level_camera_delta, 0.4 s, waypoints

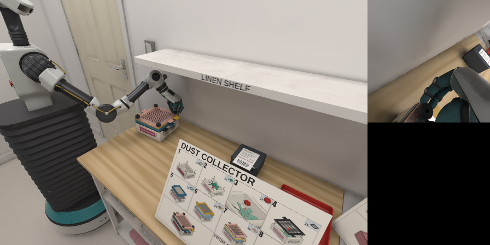R -55 532 928, 0 100 0, 96 0 -28, 18, tips 14 31 124, 24 64 125, 6 65 125, -10 40 60, -21 40 54. Base. Camera 647, -1 55 83, 100 1 0

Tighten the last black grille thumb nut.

R499500498500412501508t501495500i499505500m500504499r500500501l500500500 B500500500
